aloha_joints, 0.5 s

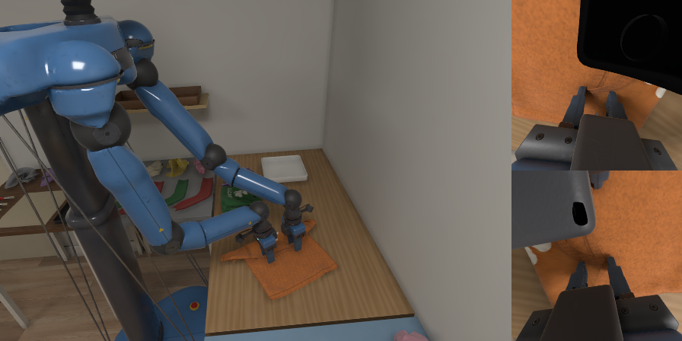R joints -26 4 81 -3 -78 9, 446 -48 19, 12 1 -99, 30 -95 3, 36. L joints -26 33 39 -2 -67 -136, 561 -9 19, 8 -1 -100, -31 95 -3, 36. Torso joints 761. Camera 326 -835 895, 10 84 -53, 99 -14 -5
[-0.448, 0.568, 0.675, -0.031, -1.171, -2.367, 0.39, -0.455, 0.075, 1.406, -0.047, -1.366, 0.151, 0.38, 0.761]

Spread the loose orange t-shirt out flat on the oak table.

[-0.443, 0.553, 0.700, -0.031, -1.181, -2.372, 0.25, -0.468, 0.077, 1.403, -0.054, -1.365, 0.166, 0.26, 0.761]
